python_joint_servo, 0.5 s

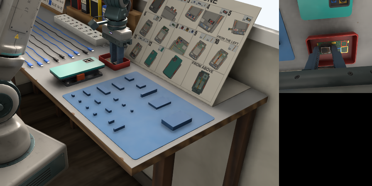R joints 20 21 19 108 -9 52 22, 525 -32 17, 0 0 -100, 31 95 0, 27. Torso joints 388. Camera -329 -668 509, 73 46 -50, 55 -84 3
arm.servo_j([0.346, 0.374, 0.338, 1.890, -0.154, 0.900, 0.379])
arm.gripper.move(0.027)
torso.move(0.388)

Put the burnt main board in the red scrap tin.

arm.servo_j([0.348, 0.357, 0.340, 1.875, -0.145, 0.930, 0.371])
